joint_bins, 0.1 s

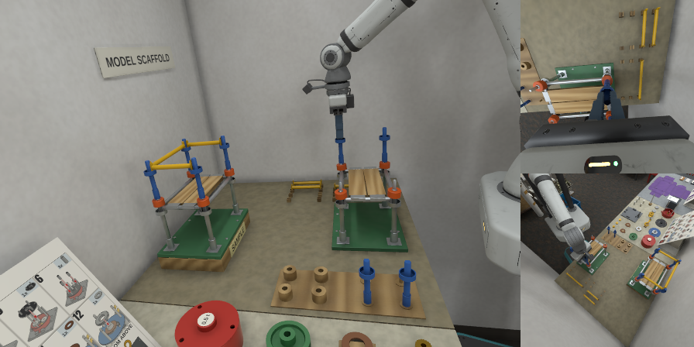R joints 6 17 108 0 55 -22, 537 -50 1062, 0 0 -100, 27 -96 0, 11. Torso joints 528. Base. Camera 262 864 1317, 50 -79 -35, -86 -49 -14

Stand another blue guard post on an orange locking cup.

128 128 128 128 128 128 50 128 128 128 128
